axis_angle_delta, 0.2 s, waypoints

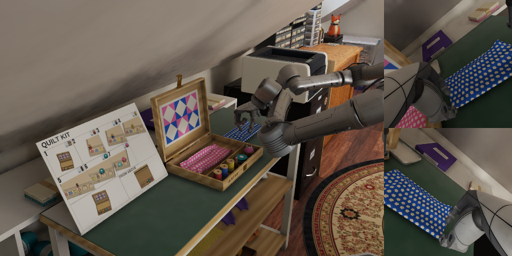R 682 -253 69, -4 0 -100, 100 1 -4, 15, tips 15 29 134, 16 73 135, 7 47 80, -11 43 71. L 679 -46 68, -4 0 -100, -100 -1 4, 15, tips 15 -29 135, 17 -73 135, 7 -47 80, -11 -43 71. Base. Camera 25 1358 738, 51 -76 -40, -83 -55 0

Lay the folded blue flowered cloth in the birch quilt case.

right position: 0.1 0.0 -3.4; rotation: -0.07 -0.15 -0.99 1.0; gripper: 1.5; thumb: -0.1 0.0 0.0; index: 0.0 0.0 0.0; middle: 0.0 0.0 0.0; ring: 0.0 0.0 0.0
left position: 0.5 -0.1 -3.3; rotation: -0.12 -0.14 -0.98 1.0; gripper: 1.5; thumb: 0.0 0.1 0.0; index: 0.0 0.0 0.0; middle: 0.0 0.0 0.0; ring: 0.0 -0.1 -0.1
base: 0.0 0.0 0.0
